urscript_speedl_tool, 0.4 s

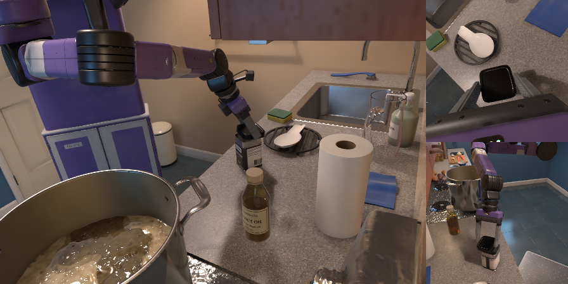R 76 440 910, 39 89 23, 34 10 -94, 81. Camera 588, -5 46 88, 99 10 0

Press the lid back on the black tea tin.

speedl(in_tool([-0.022, -0.027, 0.027, 0.03, -0.03, 0.01]), a=5)
rq_move(91)
